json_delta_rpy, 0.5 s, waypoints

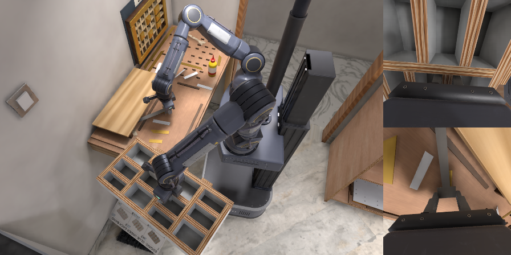R 436 -5 864, 3 -23 -97, 56 -80 21, 43. L 296 471 974, 0 0 -100, -43 -90 0, 18. Base. Camera 151 770 1879, 12 -55 -83, -98 -19 -2

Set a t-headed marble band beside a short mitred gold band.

{"right": {"position": {"x": -32.5, "y": 33.9, "z": 4.8}, "rotation": {"roll": 1.0, "pitch": -1.1, "yaw": -0.3}, "grip": 0.30}, "left": {"position": {"x": 0.4, "y": -0.5, "z": 6.0}, "rotation": {"roll": 0.1, "pitch": -0.9, "yaw": 0.0}, "grip": 0.00}, "base": {"forward": -0.1, "left": 0.1, "turn_left": 0.0}}
